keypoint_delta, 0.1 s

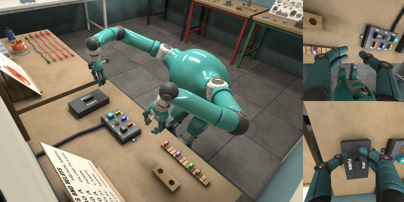R -269 717 988, 5 100 -6, 70 -8 -71, 27, tips 0 -23 146, 12 22 147, -12 22 147. L 40 672 614, -21 96 16, -75 -27 60, 26, tips 0 22 145, 12 -21 146, -12 -20 146. Base. Camera 1641, 4 65 76, 100 -6 0

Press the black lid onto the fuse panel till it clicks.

R484481476496500503503500497t500500500i500500500m500500500 L500501500t500500500i500500500m500500500 B500500500
